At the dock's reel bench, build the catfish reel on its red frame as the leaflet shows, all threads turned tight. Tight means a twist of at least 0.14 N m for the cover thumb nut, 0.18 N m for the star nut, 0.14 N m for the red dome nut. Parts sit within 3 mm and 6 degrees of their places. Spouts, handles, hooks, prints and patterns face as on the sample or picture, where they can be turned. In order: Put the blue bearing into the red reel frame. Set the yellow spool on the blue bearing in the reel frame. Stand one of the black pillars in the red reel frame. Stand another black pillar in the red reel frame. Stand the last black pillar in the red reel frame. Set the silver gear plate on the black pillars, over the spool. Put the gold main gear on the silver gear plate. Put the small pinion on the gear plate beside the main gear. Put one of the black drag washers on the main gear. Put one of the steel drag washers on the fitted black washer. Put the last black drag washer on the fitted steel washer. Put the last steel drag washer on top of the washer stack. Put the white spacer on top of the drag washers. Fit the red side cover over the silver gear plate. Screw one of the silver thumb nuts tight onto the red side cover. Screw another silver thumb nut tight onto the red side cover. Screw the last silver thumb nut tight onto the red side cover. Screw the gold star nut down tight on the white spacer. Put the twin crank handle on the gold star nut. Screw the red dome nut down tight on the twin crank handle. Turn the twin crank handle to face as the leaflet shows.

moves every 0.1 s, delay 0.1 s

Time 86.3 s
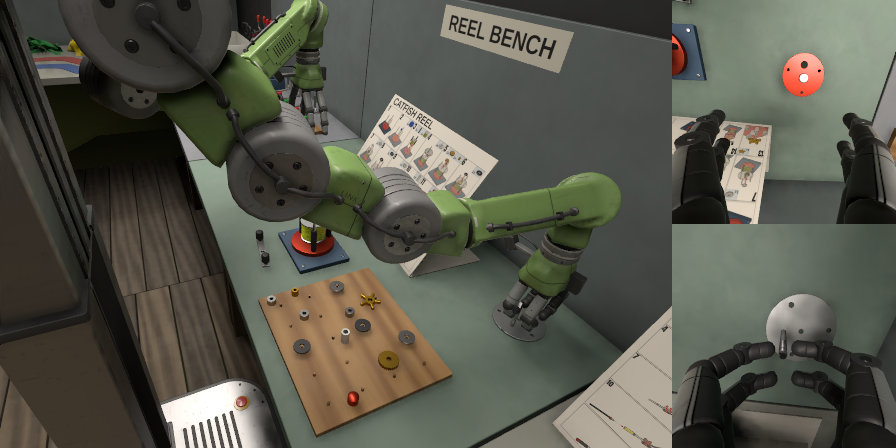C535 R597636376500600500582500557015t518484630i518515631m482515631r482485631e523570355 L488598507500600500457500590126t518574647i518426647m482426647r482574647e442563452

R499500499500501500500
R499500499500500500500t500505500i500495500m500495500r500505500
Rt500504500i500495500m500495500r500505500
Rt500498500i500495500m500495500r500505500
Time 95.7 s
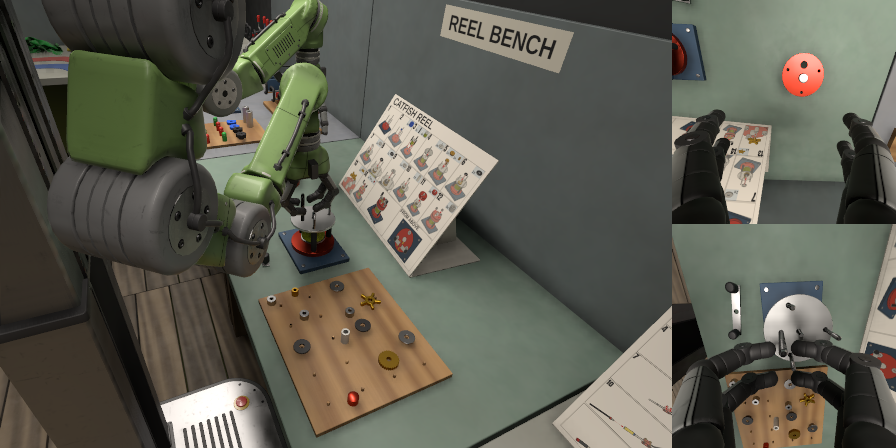C535 R492616427503600505591495540014t518485630i518515631m482515631r482485631e470580354 L488598508500600500457500590126t518574647i518426647m482426647r482574647e442563452

R500478499496500502500
R500478499497500502500
R500486499498500502500
hold
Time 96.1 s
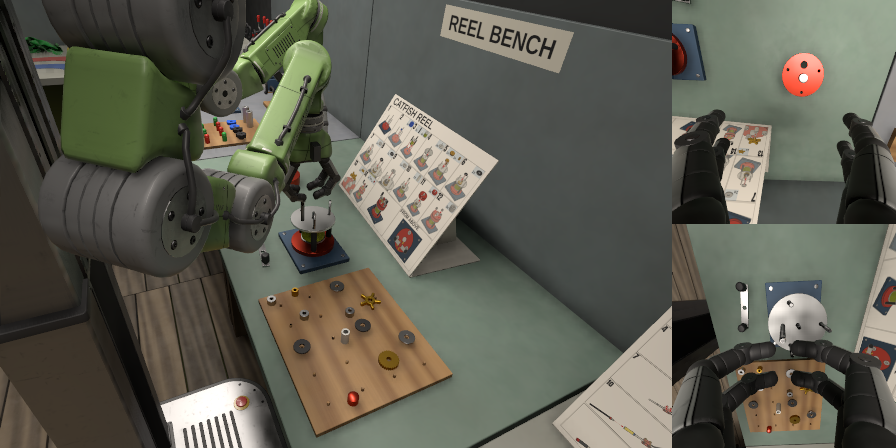C535 R492607427500600501591499540014t518485630i518515631m482515631r482485631e471573357 L488598508500600500457500590126t518574647i518426647m482426647r482574647e442563452

hold
hold
B496498500
B486494500
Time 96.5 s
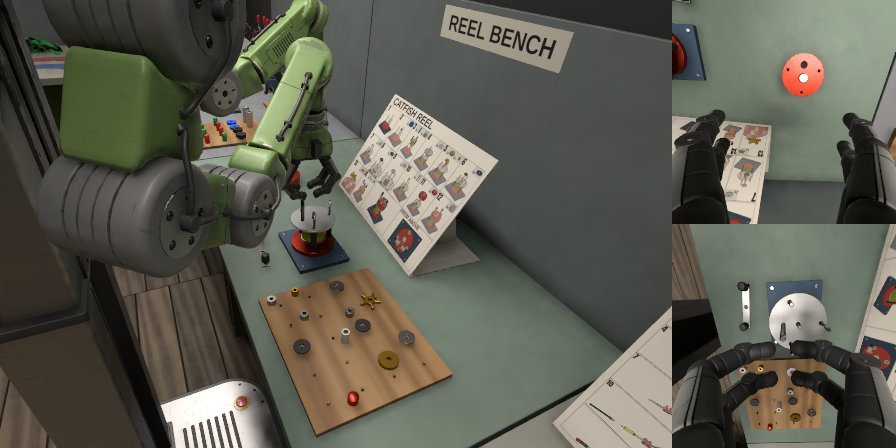C535 R492607427500600500591500540014t518485630i518515631m482515631r482485631e471571358 L488598508500600500457500590126t518574647i518426647m482426647r482574647e442563452

B472488500
B459483500
R494497493 B450480500
B448479500
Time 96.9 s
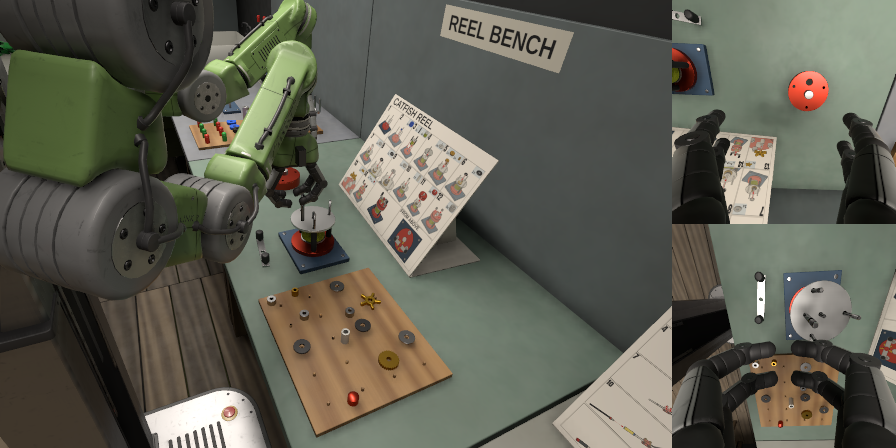C535 R483607417499600500591501540014t518485630i518515631m482515631r482485631e463571349 L479599498500600500457500590126t518574647i518426647m482426647r482574647e434563443

B453480500
B463484500
B477490500
B491497500
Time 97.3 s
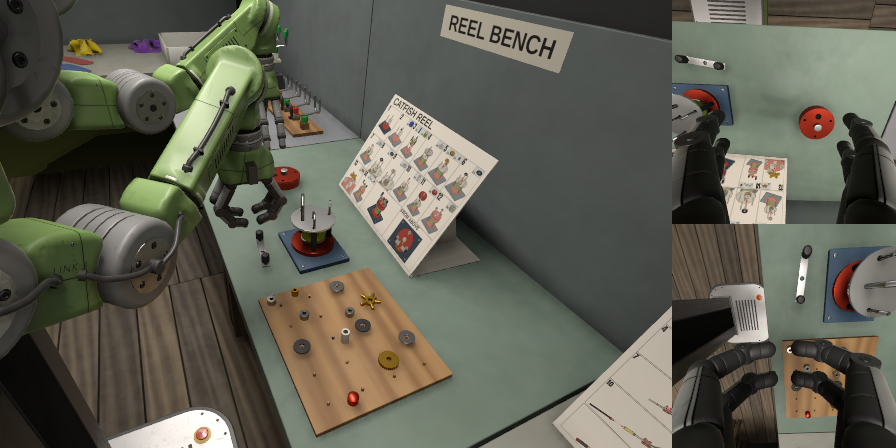C535 R467606399500600501591500540014t518485630i518515631m482515631r482485631e448571333 L463597480501600501457500590126t518574647i518426647m482426647r482574647e419563427

hold
hold
hold
hold
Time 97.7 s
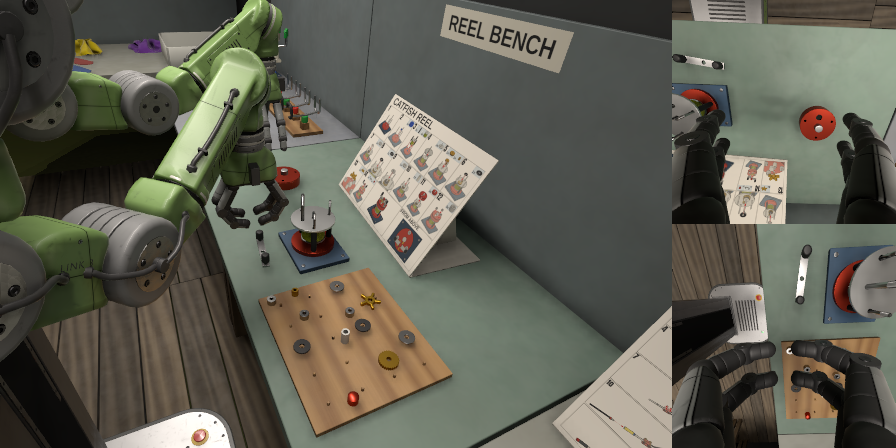C535 R469607401499600500591501540014t518485630i518515631m482515631r482485631e447571332 L465599482500600500457500590126t518574647i518426647m482426647r482574647e418563426

hold
hold
hold
hold
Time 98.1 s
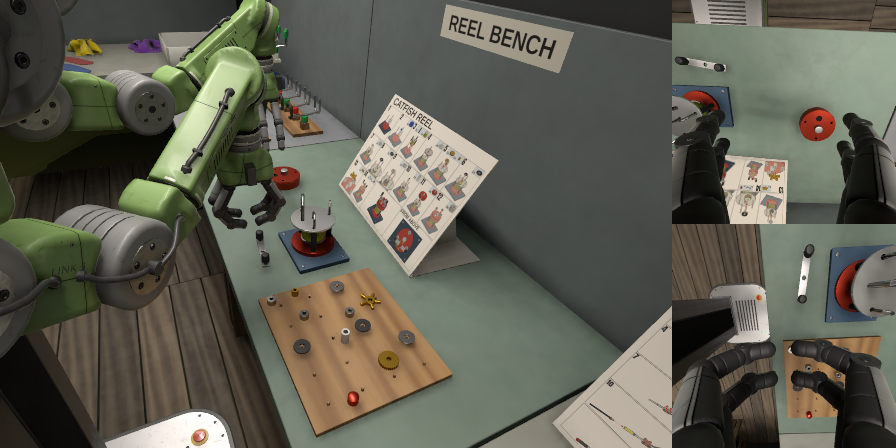C535 R467607400500600500591500540014t518485630i518515631m482515631r482485631e447571331 L463598481501600500457500590126t518574647i518426647m482426647r482574647e418563425

hold
R505502495t500497500i500503500m500503500r500497500
R511503488500501500500t500491501i500509500m500509500r500491500
R520506481500502500500t500487501i500513500m500513500r500487500
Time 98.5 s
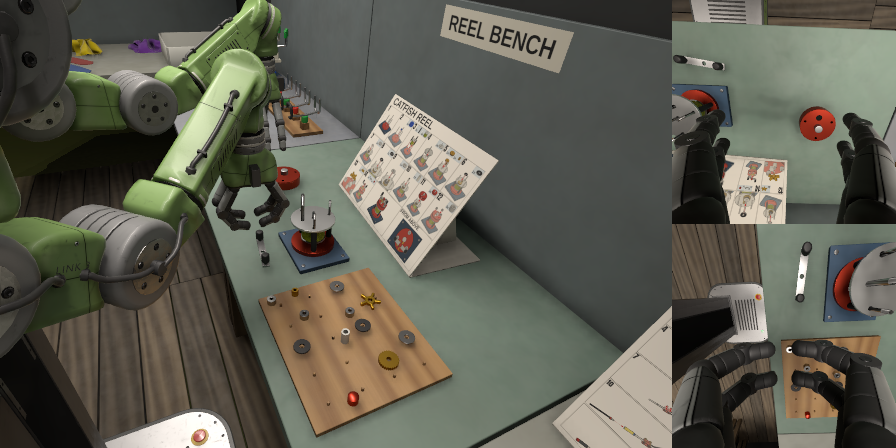C535 R470608399500600500592500540017t518483630i518516631m482516631r482484631e447572331 L464599482500600500457500590126t518574647i518426647m482426647r482574647e418563425

R528509476500503500500
R535512471500503500500
R540514469500503499500
R541515468500503499500
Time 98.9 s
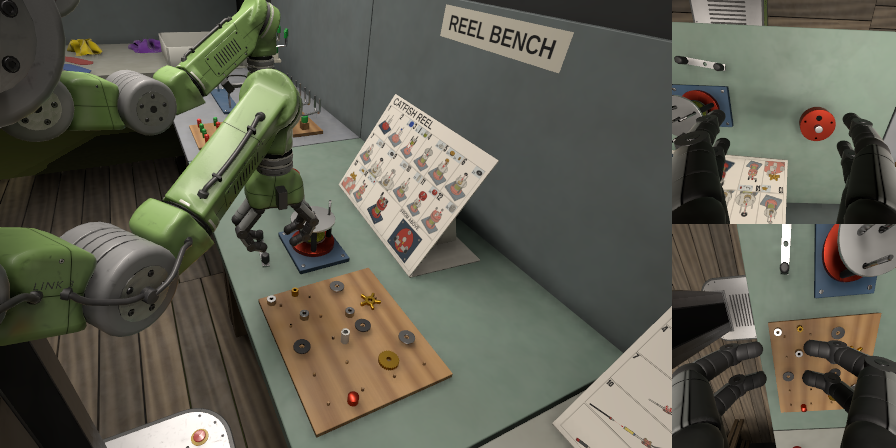C535 R483612389499600500593501536040t518471631i518528631m482528631r482472631e448574326 L464598481500600500457500590126t518574647i518426647m482426647r482574647e418563425

R540514467499504499500t501500499
R540513467497504498500
R540512467494503498500e509499500
R541512468493503497500e512498503
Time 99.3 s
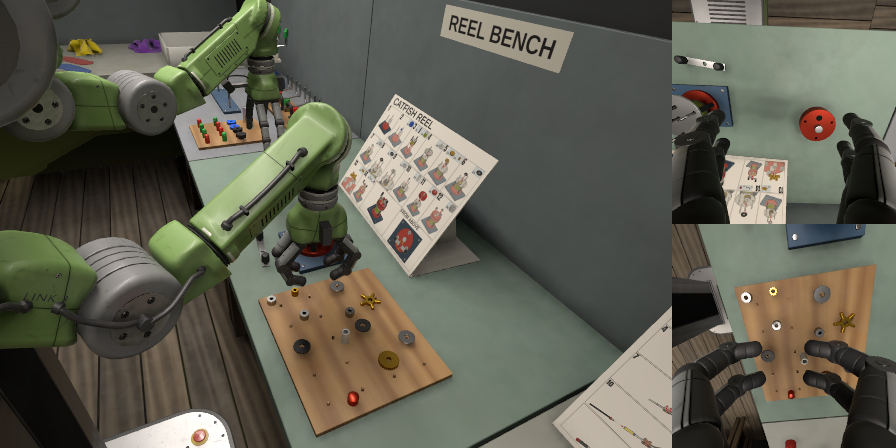C535 R501618376500600498595501531041t519471630i518528631m482528631r482472631e450578323 L464598481500600500457500590126t518574647i518426647m482426647r482574647e418563425

R541513468493503497500e514500504
R540514468493503497500e516501504
R540513469493504497500
R538514470493503497500
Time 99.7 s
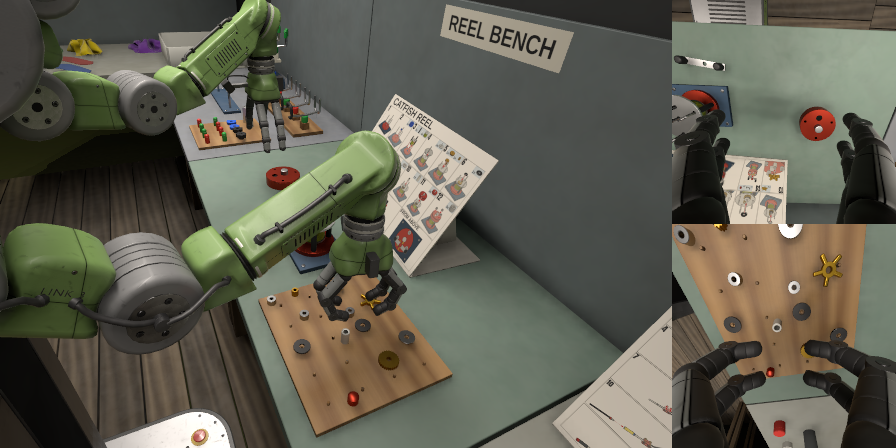C535 R519624362503599488596501527041t519471630i518528631m482528631r482472631e455577325 L464598481500600500457500590126t518574647i518426647m482426647r482574647e418563425

R534515473493503497500
R525516480492502497500
R515515488493501498500
R507509495496500498500
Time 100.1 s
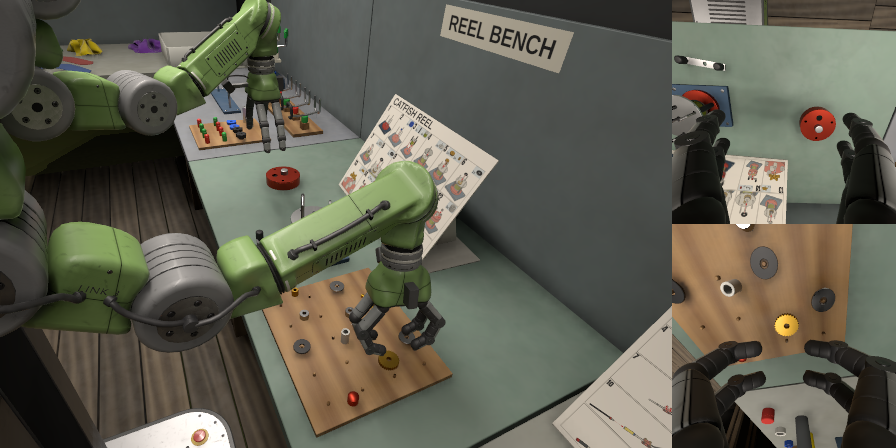C535 R532631352504597477597501523041t519471630i518528631m482528631r482472631e463579327 L464598481500600500457500590126t518574647i518426647m482426647r482574647e418563425

hold
hold
hold
R498509498
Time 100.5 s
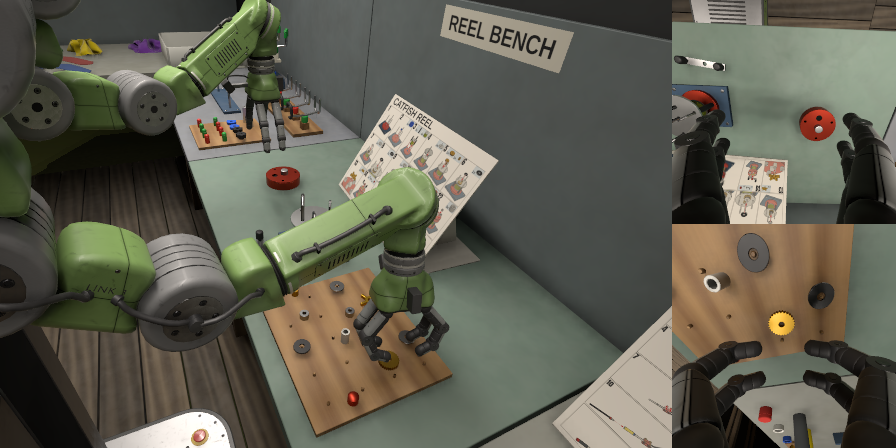C535 R533632351506597475597500523041t519471630i518528631m482528631r482472631e464579327 L464598481500600500457500590126t518574647i518426647m482426647r482574647e418563425

R498518498
R498521498
R499519499500500500500
R499516499
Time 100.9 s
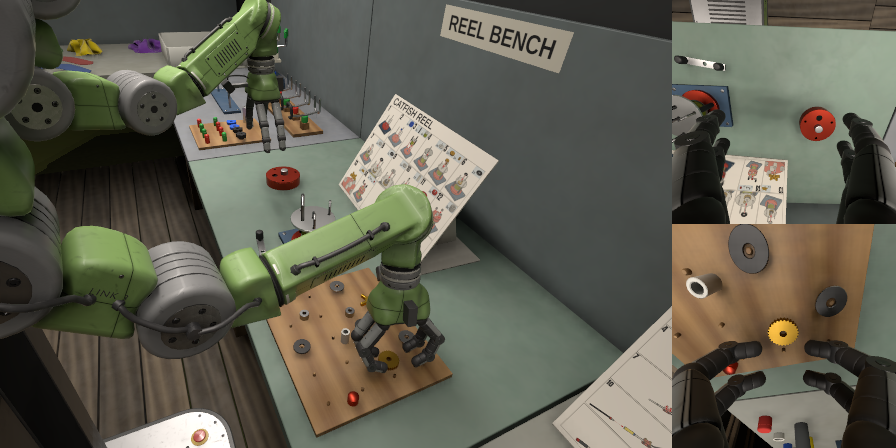C535 R533640351506597475597500523041t519471630i518528631m482528631r482472631e463582327 L464598481500600500457500590126t518574647i518426647m482426647r482574647e418563425

R499511499
R499505499
hold
hold
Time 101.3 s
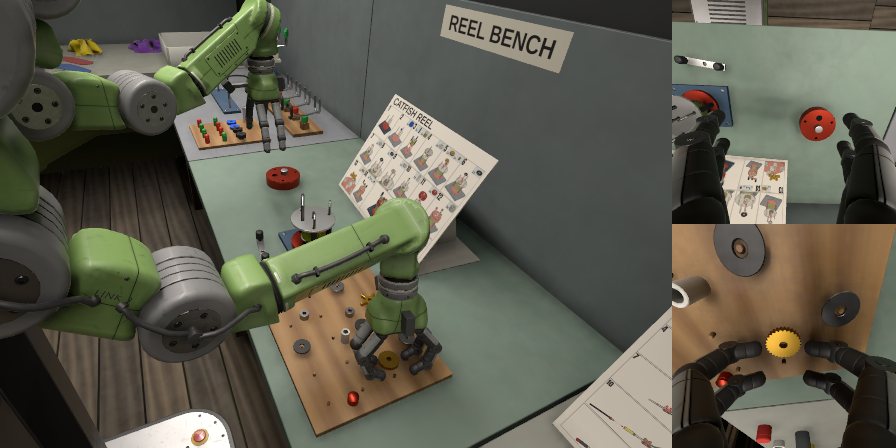C535 R533644351506597475597500523041t519471630i518528631m482528631r482472631e463583327 L464598481500600500457500590126t518574647i518426647m482426647r482574647e418563425

R499500499500501500500t500506500i500494500m500494500r500506500
Rt500512500i500489500m500489500r500511500
Rt500502500i500497499m500497499r500503499
Ri500498500m500499500r500501500
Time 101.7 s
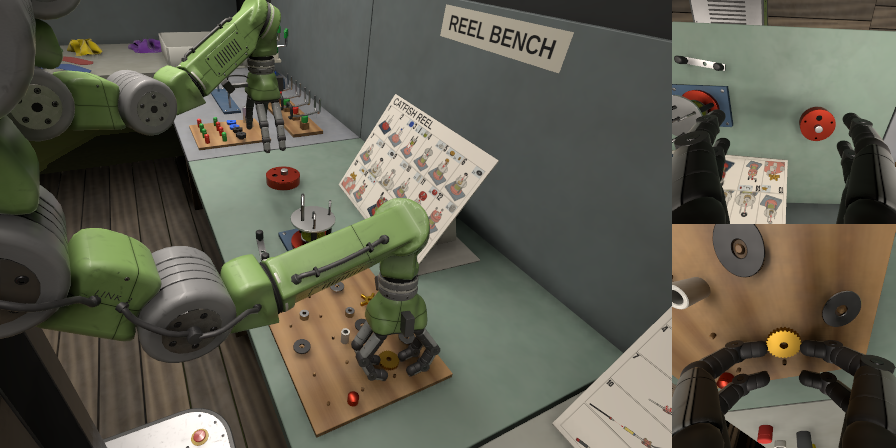C535 R533644351505597474598500522029t519478631i518523631m482522631r482478631e463583327 L464598481500600500457500590126t518574647i518426647m482426647r482574647e418563425

Rt499496500i500500499m500496500r500504500
Rt500499499i500496498m500496499r500504499
R500499500500499500500t500502499i500493498m500493498r500507498
Rt500505498i500491497m500494497r500506497
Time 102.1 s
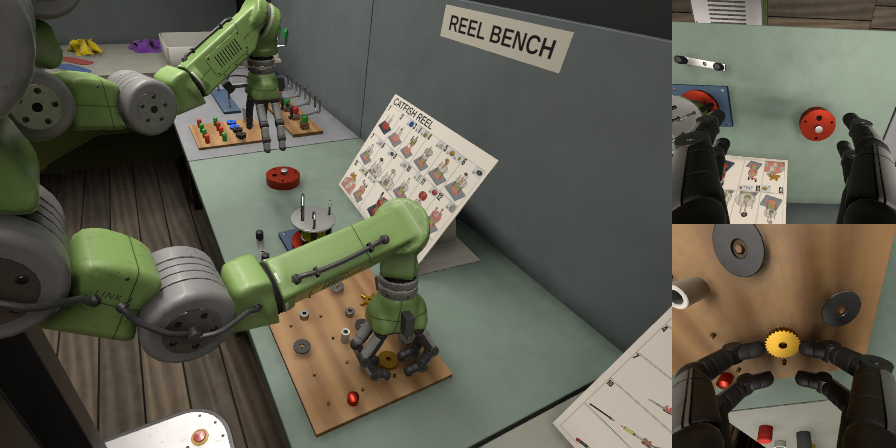C535 R533644351505597474598500522031t519475630i518522630m482519630r482481630e463583327 L464598481500600500457500590126t518574647i518426647m482426647r482574647e418563425

R499499499t500504499i500493498m500495498r500505498
Rt500505499m500496499r500504499
Rt500506499i500492498m500496500r500504500
R500499499t500507498i500490497m500496499r500504499
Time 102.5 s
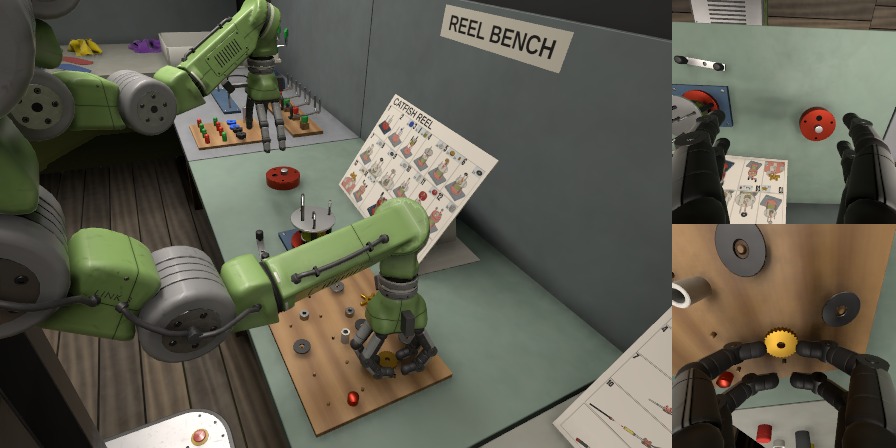C535 R533644351506597475597500523027t519476630i518520630m482513628r482487628e463583327 L464598481500600500457500590126t518574647i518426647m482426647r482574647e418563425

R500495499t500507498i500489496m500496499r500504499
R499489499t500508497m500497499r500503499
R499481500
R498478499t500506497i500491497m500501501r500499501
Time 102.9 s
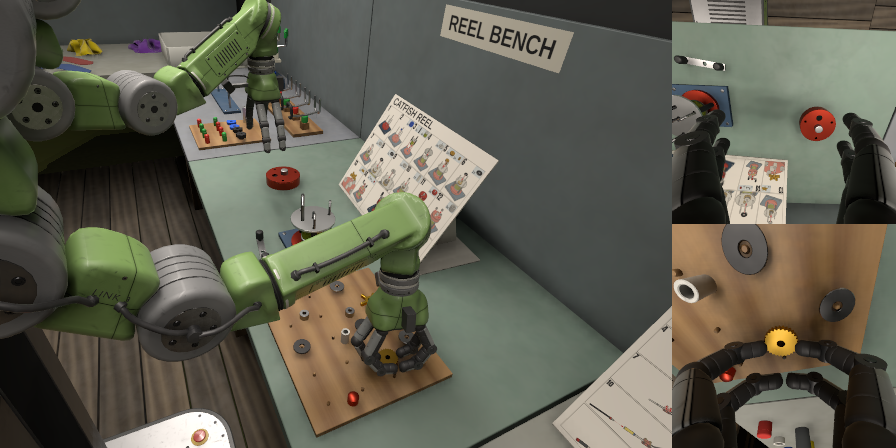C535 R533641351506597475597500523026t519476632i518519631m482509627r482491627e463583327 L464598481500600500457500590126t518574647i518426647m482426647r482574647e418563425

R497490499t500505497i500493497m500503501r500497501
R496505499t500504498i500494498m500504502r500496502
R497512499t500503498i500495498m500504502r500496502
R499512499i500496498m500503502r500497502
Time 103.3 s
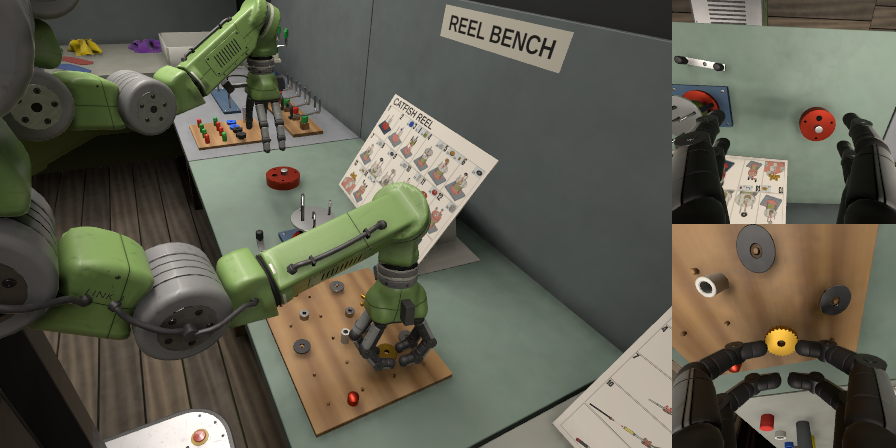C535 R532639350506597474597500523026t519477631i518519631m482512628r482488628e462582326 L464598481500600500457500590126t518574647i518426647m482426647r482574647e418563425

R500512499m500503501r500497501
R500511499t500502499
R499507499m500501500r500499500
Rt500504499i500493497m500498499r500502499
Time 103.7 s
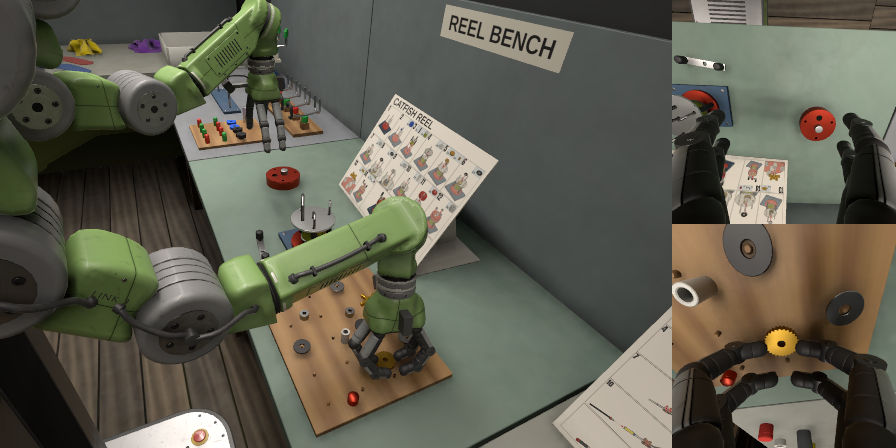C535 R532643350506597474597500523027t519476631i518519631m482515630r482485630e462583326 L464598481500600500457500590126t518574647i518426647m482426647r482574647e418563425

R498501499t500506498i500491496m500495498r500505498
Rt500507497i500489495m500494497r500506497
R500500499
hold
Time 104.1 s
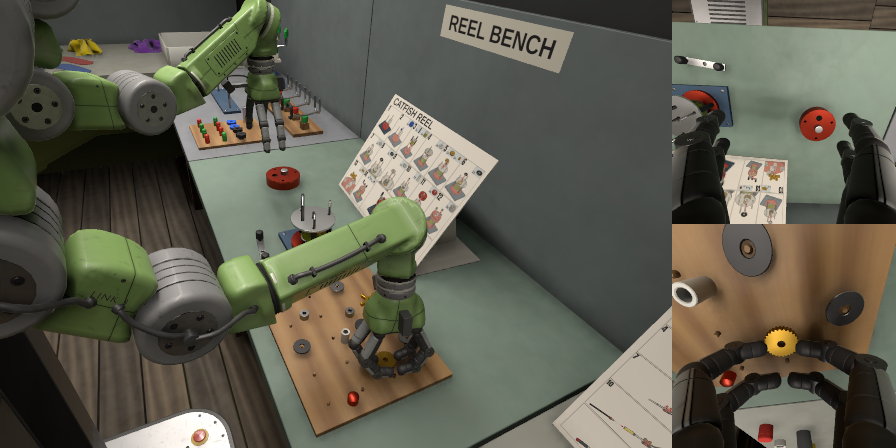C535 R532643350506597475597500523027t519476631i518519631m482510628r482490628e462583326 L464598481500600500457500590126t518574647i518426647m482426647r482574647e418563425

hold
hold
R499499499
hold
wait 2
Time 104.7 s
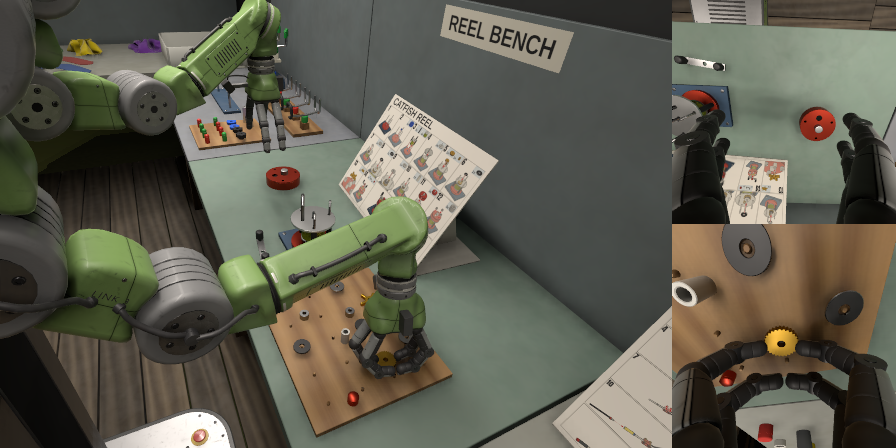C535 R532643350506597474597500523026t519477631i518519631m482509627r482491627e462583326 L464598481500600500457500590126t518574647i518426647m482426647r482574647e418563425

Rt500507498
Rt500503499i500495498
Rt500500499i500500501
Rt500499500i500501500m500501500r500499500
Rt500498500i500502500m500502500r500498500
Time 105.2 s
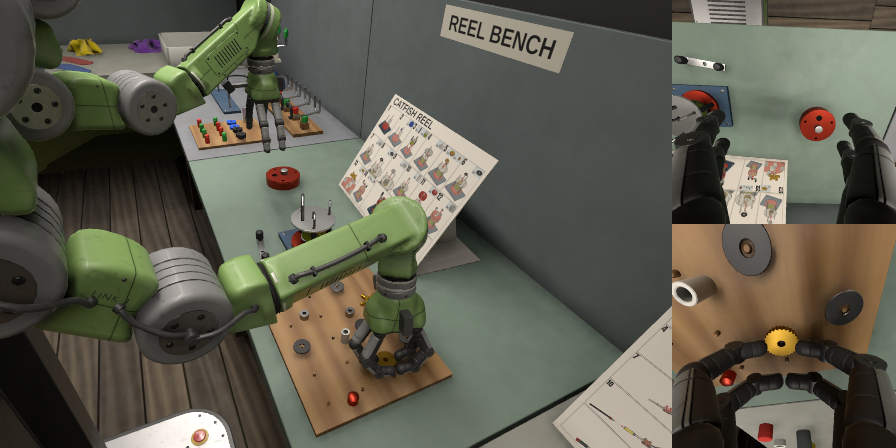C535 R532643350506597474597500523027t519476631i518519632m482509627r482491627e462583326 L464598481500600500457500590126t518574647i518426647m482426647r482574647e418563425

Rt500497500i500503500m500503500r500497500
Rt500495500i500507500m500512502r500488502
Rt500494500i500509500m500517503r500483503
Rt499497499i500506499m500515503r500485503
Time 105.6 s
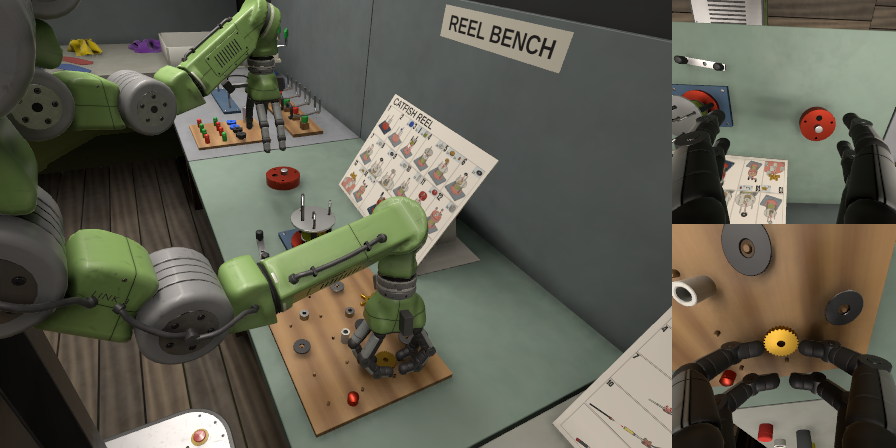C535 R532643350506597474597500523035t519472631i518524632m482515628r482485628e462583326 L464598481500600500457500590126t518574647i518426647m482426647r482574647e418563425

Rt499500499r500490502
Rt500501500m500505501
hold
hold
hold
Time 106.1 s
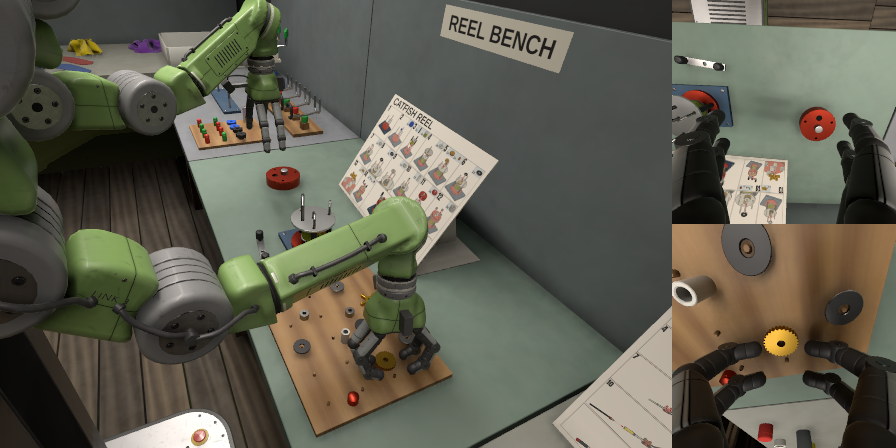C535 R532643350506597474597500523041t519471631i518528631m482528630r482472630e462583326 L464598481500600500457500590126t518574647i518426647m482426647r482574647e418563425

Rt500503500i500499500m500499500
R499493499t500506500i500495500m500495500r500505500
R498486499501499500500
R499480500503491500500t500501500i500499500m500499500r500502500
R500479502505481502500t500501499i500497499m500497499r500502499
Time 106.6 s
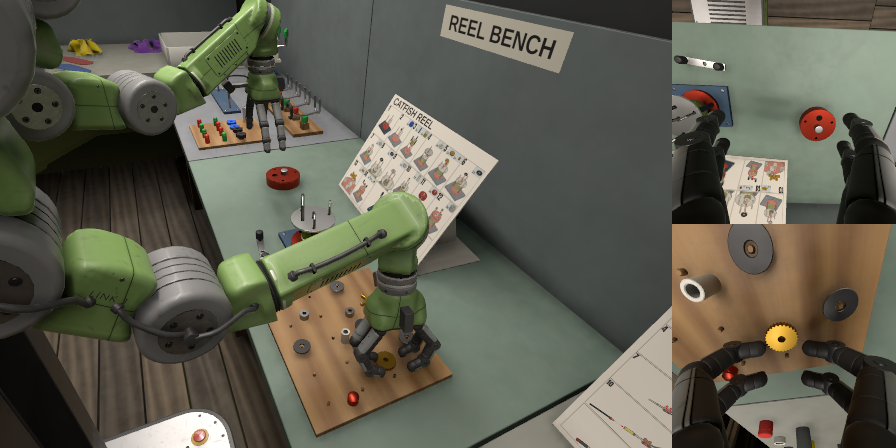C535 R532640350506597475597500523033t519476631i518525631m482525630r482475630e462583326 L464598481500600500457500590126t518574647i518426647m482426647r482574647e418563425

R501483503506473503500t500499499i500499500m500499500r500501500
R501489503506469504500i500498500m500498500r500502500
R502492503506467504500t500502500i500495499m500495499r500506499
R502494503505466504500t500501500i500499500m500499500r500501500
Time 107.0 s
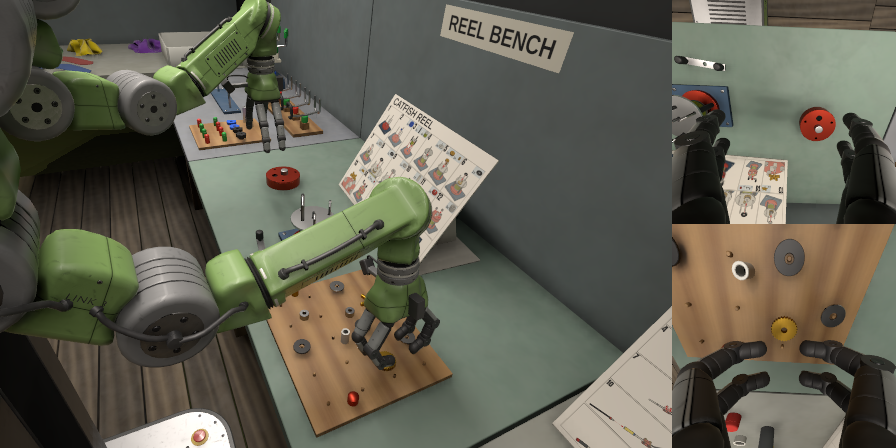C535 R532633352509599486582501557031t519476630i518523630m482523630r482477630e460581324 L464598481500600500457500590126t518574647i518426647m482426647r482574647e418563425

R502495503505466505500t500503500i500496499m500496499r500503499
R501496503504466506500t500500501i500502501m500502501r500498501
R501497504503466507500r500498501
R502498503502466506500t500499500
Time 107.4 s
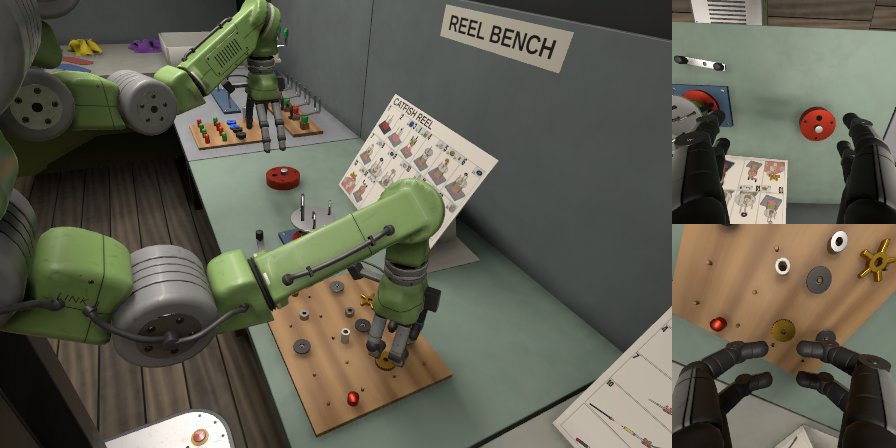C535 R533631354506600497544500590026t519478630i518520630m482520630r482479630e461579323 L464598481500600500457500590126t518574647i518426647m482426647r482574647e418563425

R502498504501466504500
R501499503500466501500
R501500503500468500500
R501502503500470500500e503494502
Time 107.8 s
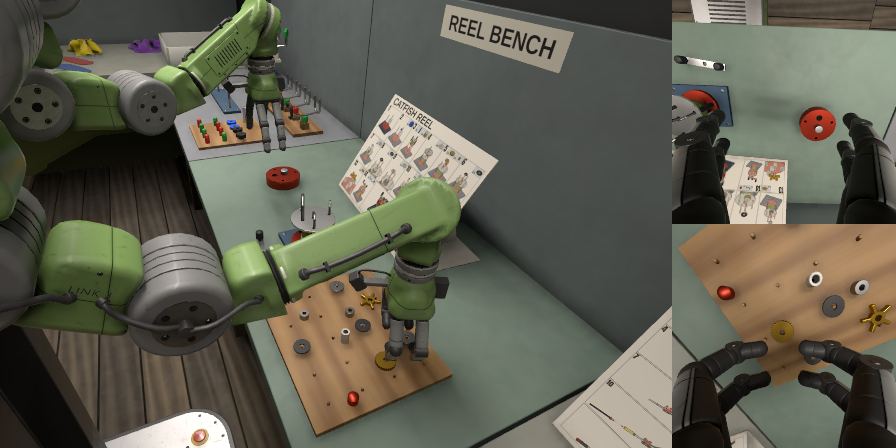C535 R534631356500600499495501600029t519477630i518523631m482523631r482478631e464577324 L464598481500600500457500590126t518574647i518426647m482426647r482574647e418563425

R500506503500476500500
R500508501500484500500
R500506500500492500500
hold
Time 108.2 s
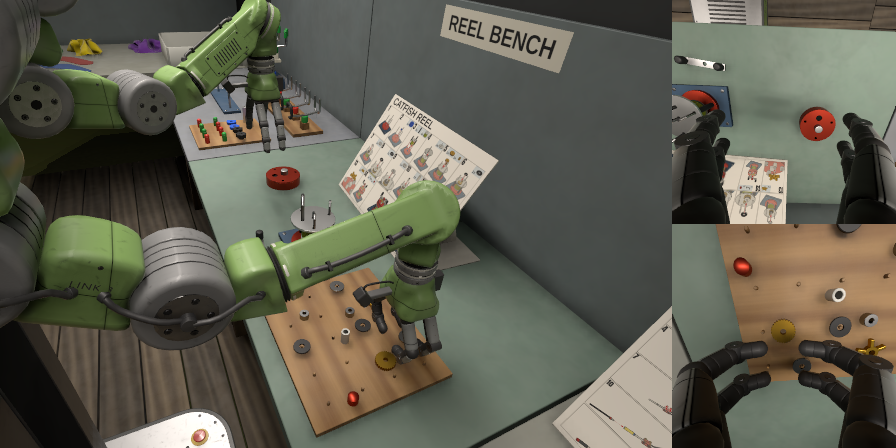C535 R535633357500600499460501592029t519477630i518523631m482523631r482478631e465575325 L464598481500600500457500590126t518574647i518426647m482426647r482574647e418563425

hold
hold
R493507496
R488515494501500500500
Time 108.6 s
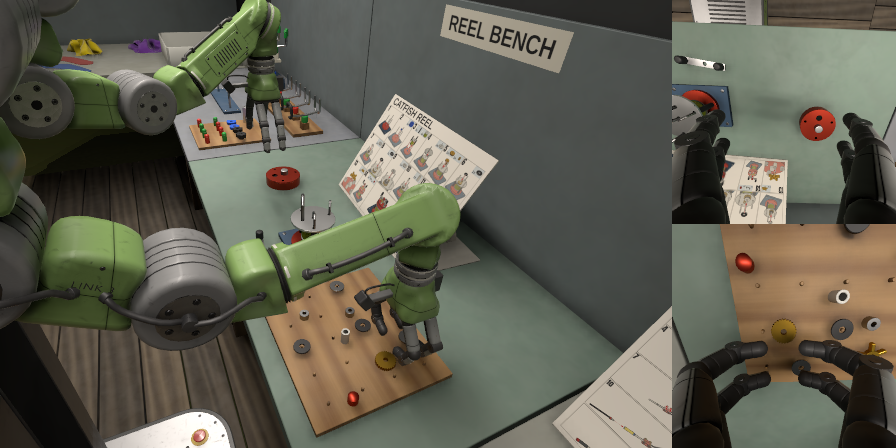C535 R535634357500600499458501591029t519477630i518523631m482523631r482478631e465575325 L464598481500600500457500590126t518574647i518426647m482426647r482574647e418563425

R488520494
R492521496
R495518498
R498512499
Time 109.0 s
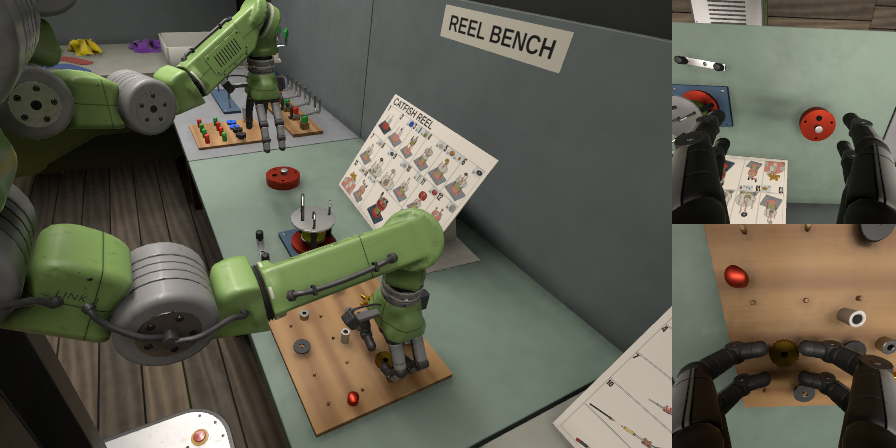C535 R530643355500600500458500591029t519477630i518523631m482523631r482477631e461579323 L464598481500600500457500590126t518574647i518426647m482426647r482574647e418563425

hold
R500501500
hold
hold
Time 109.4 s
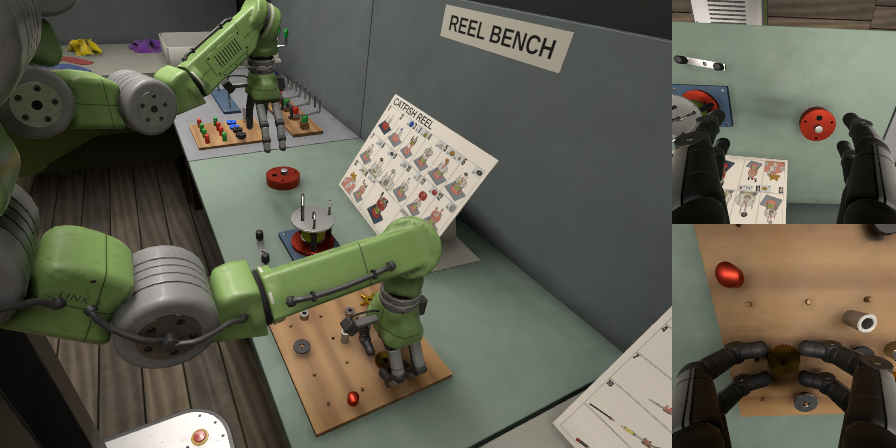C535 R530645355500600500458500591029t519477630i518523631m482523631r482477631e460580323 L464598481500600500457500590126t518574647i518426647m482426647r482574647e418563425

R499499499t500504500i500497500m500497500r500503500
R499500499500501500500t500510500i500491500m500492500r500508500
Rt500504500i500496500m500496500r500504500
R500499499500499500500t500502499i500496498m500497498r500504498
Rt500498500i500498500m500498500r500502500
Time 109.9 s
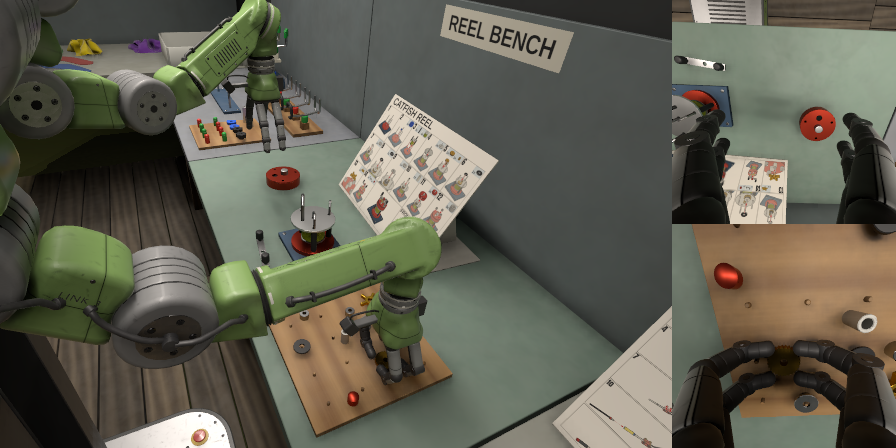C535 R530645355500600500459500591017t519483630i518517631m482518631r482483631e460580323 L464598481500600500457500590126t518574647i518426647m482426647r482574647e418563425

Rt500502500i500495500m500495500r500505500
Rt500503501m500496501r500504501
Rt500504500i500496500m500496500r500505500
Rt500504500i500501500m500501500r500500499
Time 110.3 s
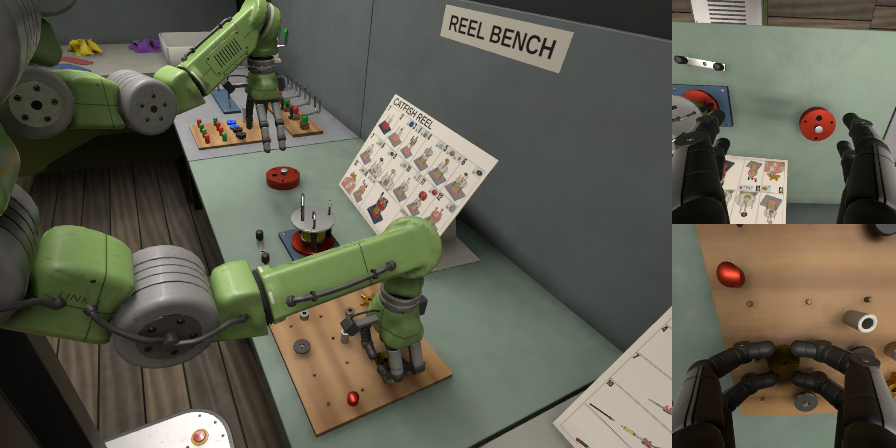C535 R530645355500600500458500591013t519485631i518514631m482515631r482485631e461580323 L464598481500600500457500590126t518574647i518426647m482426647r482574647e418563425

Rt500500499i500497498m500497498r500503498
Rt500502498i500493497m500494497r500506497
R499499500t500504497i500489495m500490495r500509496
R499494499i500490495
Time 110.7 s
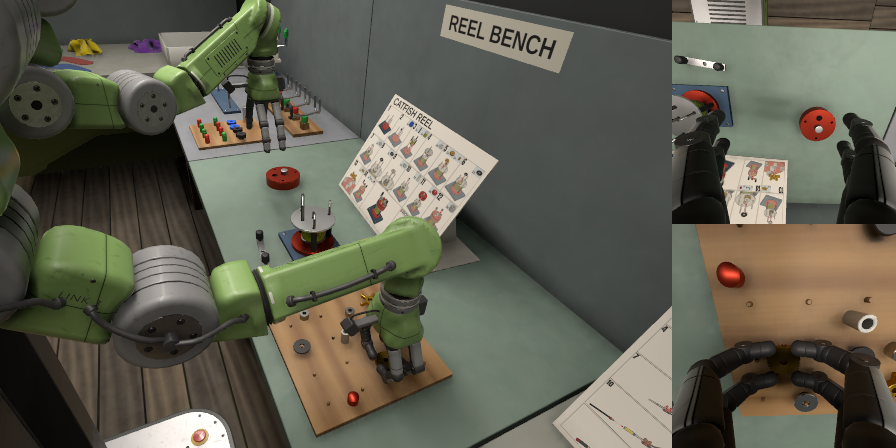C535 R530645355500600500458500591013t519485630i518514631m482515631r482485631e461580323 L464598481500600500457500590126t518574647i518426647m482426647r482574647e418563425

R499487500500501499500
R496479506500504499500r500510495
R491474514500508500500
R485473527500516501500
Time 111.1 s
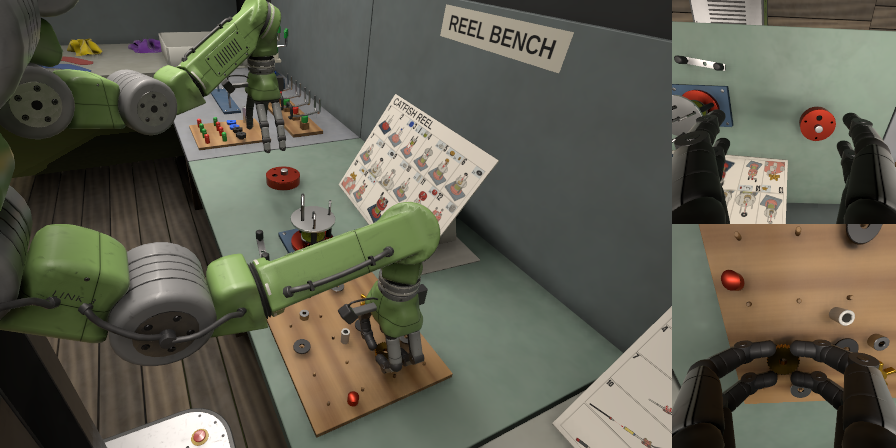C535 R529639357501600500462500592013t519485631i518514631m482514631r482485631e460579323 L464598481500600500457500590126t518574647i518426647m482426647r482574647e418563425

R480474538500523501500
R478477544500526500500
R477478545500527500500
R476479545501527501500
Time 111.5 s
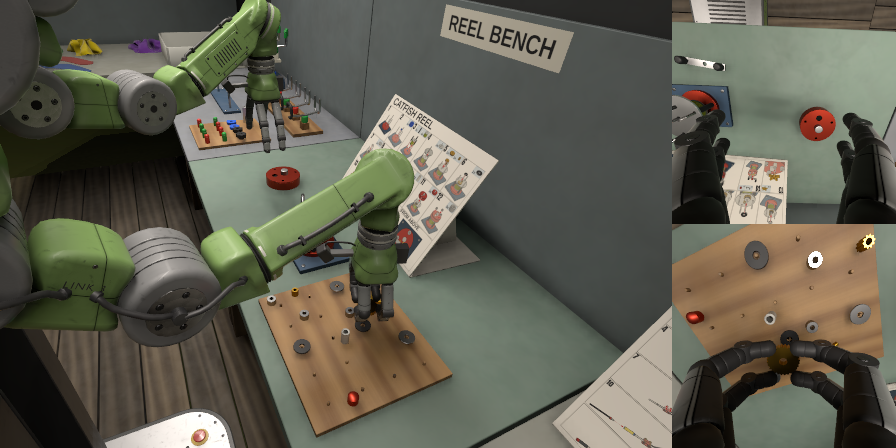C535 R521628374501600499495501600013t519485631i518514631m482514631r482485631e459577327 L464598481500600500457500590126t518574647i518426647m482426647r482574647e418563425

R476479546501527500500
R476479545500527500500
R476478545501527501500
R476479545501527501500
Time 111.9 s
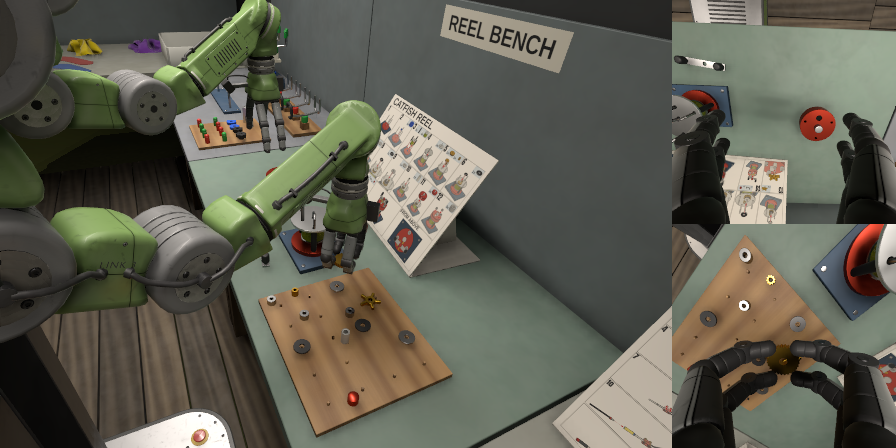C535 R510619394501600499535501594013t519485631i518514631m482514631r482485631e461575336 L464598481500600500457500590126t518574647i518426647m482426647r482574647e418563425

R476479545501527500500
R476479545501527500500
R476479545501527500500
R477482543501527500500
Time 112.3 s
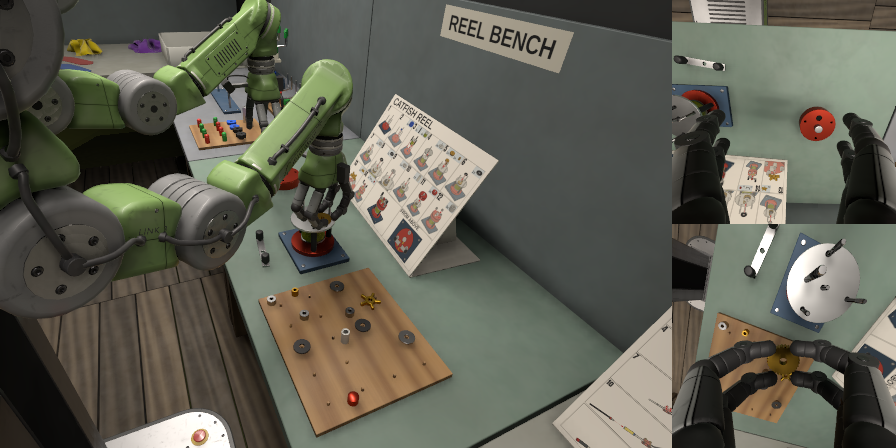C535 R500610414500600499569500572013t519485631i518514631m482514631r482485631e462571348 L464598481500600500457500590126t518574647i518426647m482426647r482574647e418563425

R478485541501526500500
R483493532501520500500
R488500521501514500500
R494503509
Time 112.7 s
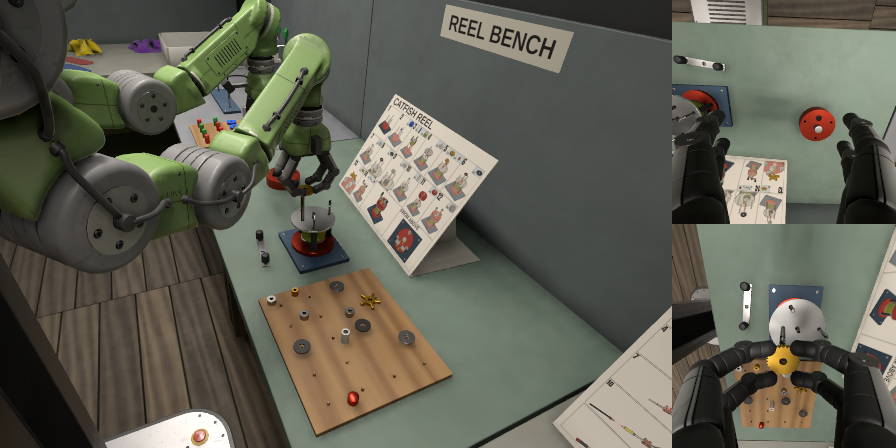C535 R491606430500600499589500545013t519485631i518514631m482514631r482485631e462567362 L464598481500600500457500590126t518574647i518426647m482426647r482574647e418563425

R498500501501502500500
hold
hold
hold
